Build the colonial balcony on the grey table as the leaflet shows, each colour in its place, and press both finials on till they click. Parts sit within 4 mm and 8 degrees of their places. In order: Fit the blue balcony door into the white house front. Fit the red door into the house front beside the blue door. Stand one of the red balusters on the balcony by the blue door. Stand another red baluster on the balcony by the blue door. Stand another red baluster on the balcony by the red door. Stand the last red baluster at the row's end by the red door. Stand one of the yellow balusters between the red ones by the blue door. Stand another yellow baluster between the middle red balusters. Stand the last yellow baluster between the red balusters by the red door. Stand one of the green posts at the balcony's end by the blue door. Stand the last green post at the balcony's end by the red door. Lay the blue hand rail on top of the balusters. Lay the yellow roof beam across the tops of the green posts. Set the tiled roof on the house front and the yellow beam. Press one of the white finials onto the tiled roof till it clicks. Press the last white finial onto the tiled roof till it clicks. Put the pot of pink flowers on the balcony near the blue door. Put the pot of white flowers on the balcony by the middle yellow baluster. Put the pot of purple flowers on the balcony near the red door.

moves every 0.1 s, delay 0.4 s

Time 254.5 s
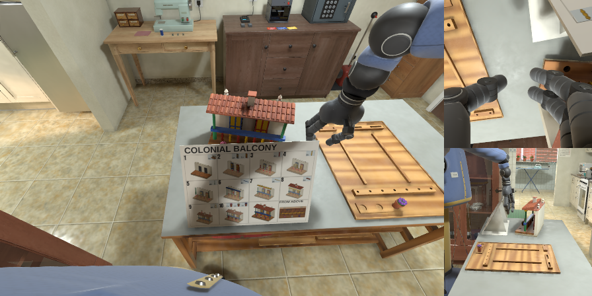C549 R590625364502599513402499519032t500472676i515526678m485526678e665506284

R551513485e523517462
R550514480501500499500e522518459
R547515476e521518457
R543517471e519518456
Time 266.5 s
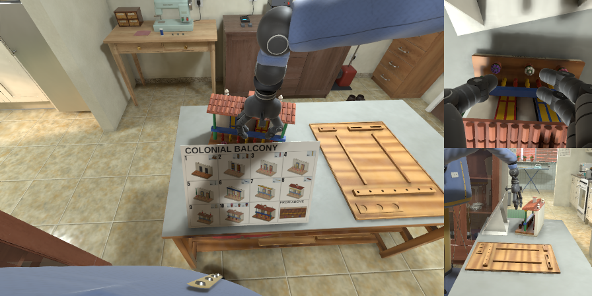C549 R535624375502599514402499519060t500458676i515541678m485540678e626503322

R552487492e530480460
R553487492e532490460
R554490492e534500461
R553491493e532503463
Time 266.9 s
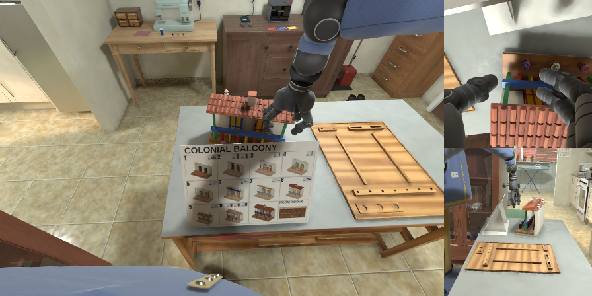C549 R557618372501599513402499519060t500458676i515541678m485540678e642497306

R547493493e526504468
R540496494e521505473
R529497495
R520498496
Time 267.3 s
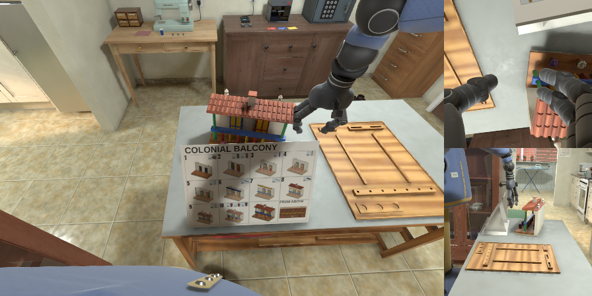C549 R580613369501599513402498519060t500458676i515541678m485540678e656494289

R511499498
R504499499
hold
hold
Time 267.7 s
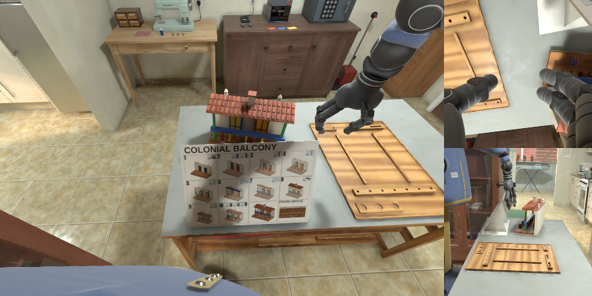C549 R594612367501599513402499519060t500458676i515541678m485540678e663496279

hold
hold
hold
hold
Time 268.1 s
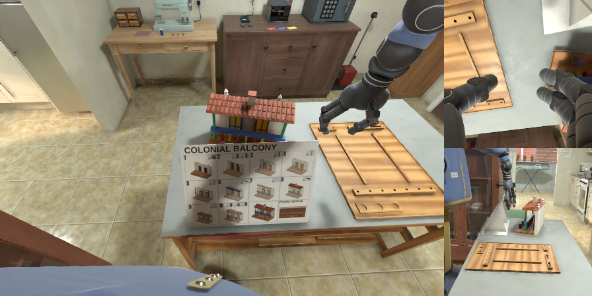C549 R595613367502599513402499519060t500458676i515541678m485540678e663496279

hold
hold
hold
hold
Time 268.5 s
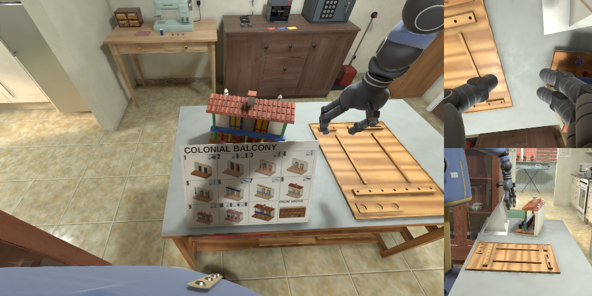C549 R595613367502599513402499519060t500458676i515541678m485540678e663496279

hold
hold
hold
hold
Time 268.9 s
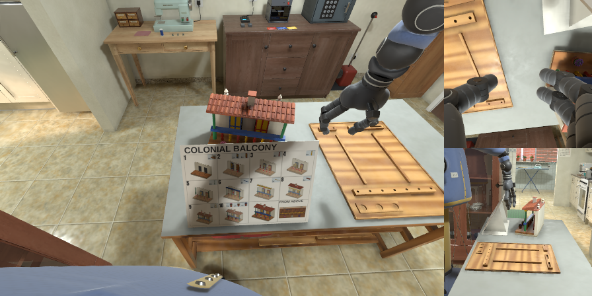C549 R595613367502599513402499520060t500458676i515541678m485540678e663496279

done
